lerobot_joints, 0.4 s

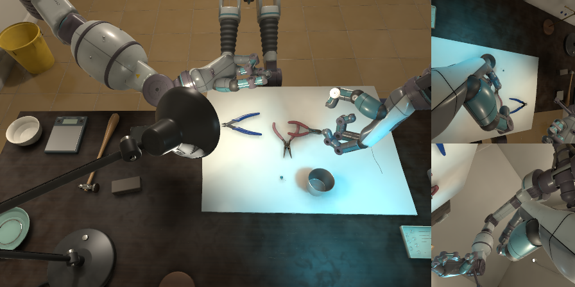R joints 125 58 -106 115 19 53 -41, 620 -11 231, 37 88 29, -91 40 -6, 0, tips 22 44 153, 25 69 156, 9 54 92. L joints 131 55 -90 98 122 -71 76, 721 131 200, -51 -76 -41, -61 -3 80, 29, tips 24 -24 133, 25 -92 135, 9 -55 93. Torso joints 273. Camera 1100 -86 741, -50 -5 -87, -3 100 -5
{"right_j1.pos": 125.3, "right_j2.pos": 58.0, "right_j3.pos": -105.8, "right_j4.pos": 114.8, "right_j5.pos": 18.8, "right_j6.pos": 53.4, "right_j7.pos": -41.4, "right_grip.pos": 0, "right_thumb_x.pos": 21.6, "right_thumb_y.pos": 44.1, "right_thumb_z.pos": 153.2, "right_index_x.pos": 24.8, "right_index_y.pos": 68.6, "right_index_z.pos": 155.7, "right_middle_x.pos": 8.8, "right_middle_y.pos": 54.5, "right_middle_z.pos": 92.4, "left_j1.pos": 130.6, "left_j2.pos": 55.1, "left_j3.pos": -90.3, "left_j4.pos": 98.0, "left_j5.pos": 121.9, "left_j6.pos": -70.6, "left_j7.pos": 75.5, "left_grip.pos": 24, "left_thumb_x.pos": 24.0, "left_thumb_y.pos": -23.9, "left_thumb_z.pos": 133.3, "left_index_x.pos": 24.8, "left_index_y.pos": -92.2, "left_index_z.pos": 135.4, "left_middle_x.pos": 8.6, "left_middle_y.pos": -54.5, "left_middle_z.pos": 92.5, "t1.pos": 273.2}

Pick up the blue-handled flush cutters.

{"right_j1.pos": 127.6, "right_j2.pos": 58.9, "right_j3.pos": -106.8, "right_j4.pos": 114.6, "right_j5.pos": 15.1, "right_j6.pos": 53.3, "right_j7.pos": -39.8, "right_grip.pos": 0, "right_thumb_x.pos": 21.1, "right_thumb_y.pos": 47.9, "right_thumb_z.pos": 153.3, "right_index_x.pos": 23.9, "right_index_y.pos": 68.9, "right_index_z.pos": 155.2, "right_middle_x.pos": 8.8, "right_middle_y.pos": 54.5, "right_middle_z.pos": 92.6, "left_j1.pos": 131.9, "left_j2.pos": 55.0, "left_j3.pos": -90.9, "left_j4.pos": 100.1, "left_j5.pos": 117.8, "left_j6.pos": -70.4, "left_j7.pos": 76.0, "left_grip.pos": 24, "left_thumb_x.pos": 23.9, "left_thumb_y.pos": -23.7, "left_thumb_z.pos": 133.3, "left_index_x.pos": 24.8, "left_index_y.pos": -92.3, "left_index_z.pos": 135.3, "left_middle_x.pos": 8.6, "left_middle_y.pos": -54.5, "left_middle_z.pos": 92.6, "t1.pos": 273.2}
